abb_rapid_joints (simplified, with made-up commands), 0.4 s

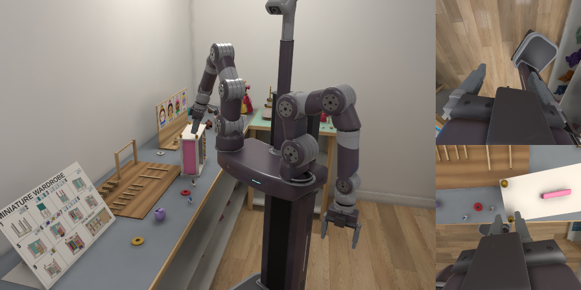R joints 105 -8 32 118 25 32 -78, 29 -491 271, 18 -20 -96, -74 -68 1, 28. L joints 95 -14 74 112 0 8 -76, 43 375 107, 0 -1 -100, 33 -94 1, 94. Torso joints 766. Base. Camera 989 863 867, -59 -71 -38, -77 64 -1
T_ROB_R: MoveAbsJ [105.1,-8.4,32.2,118.2,25.0,31.8,-78.4], v10, fine, tool0;
T_ROB_R: g_MoveTo 28.3;
T_ROB_L: MoveAbsJ [95.1,-14.1,73.9,112.3,0.4,8.3,-76.0], v10, fine, tool0;
T_ROB_L: g_MoveTo 94.0;
Set_torso [766.4];
Set_base [0.0,0.0,0.0];

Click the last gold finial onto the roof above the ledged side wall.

T_ROB_R: MoveAbsJ [90.2,-5.2,29.1,116.4,19.2,27.9,-57.2], v200, fine, tool0;
T_ROB_R: g_MoveTo 12.3;
T_ROB_L: MoveAbsJ [95.0,-14.1,73.9,112.3,0.4,8.3,-76.0], v10, fine, tool0;
Set_base [0.0,-0.1,0.0];
